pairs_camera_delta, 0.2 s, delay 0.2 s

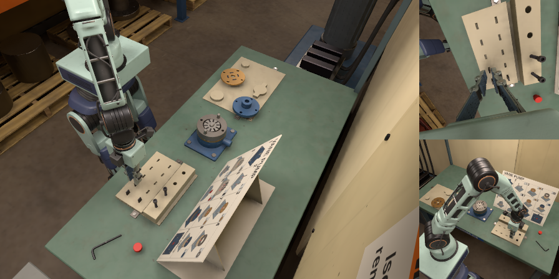R -246 121 995, -5 62 78, 85 44 -30, 16. Base. Camera 924, 4 -62 -78

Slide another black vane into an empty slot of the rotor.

position x=+0 y=+11 z=+13 | base forward=+0 left=+0 turn_left=+0.0
